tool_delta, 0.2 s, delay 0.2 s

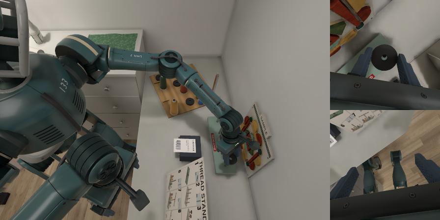R -123 484 104, 0 100 0, -41 0 -91, 110. L 246 732 266, 20 94 -28, -81 -1 -59, 48. Base. Camera 858, -3 82 57, 100 4 0

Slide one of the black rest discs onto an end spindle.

R500500500 L494501513501500500496 B500500500
